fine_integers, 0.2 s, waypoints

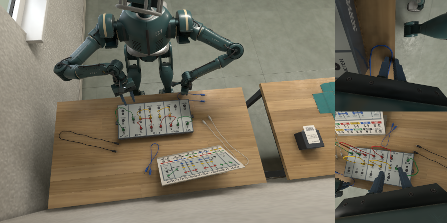R 445 -129 274, 46 16 -87, 34 -94 1, 38. L 298 219 12, 0 0 -100, -97 25 0, 14. Base. Camera 867 -8 1243, -33 8 -94, 11 99 4
44465,-12903,27405,-29146,-5192,-7701,3796,29788,21877,1201,-19251,24820,22,1398,0,0,0

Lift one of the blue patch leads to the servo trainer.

44517,-12890,27357,-29151,-5193,-7685,3796,29791,21880,1202,-19263,24835,45,1411,12,-10,-1
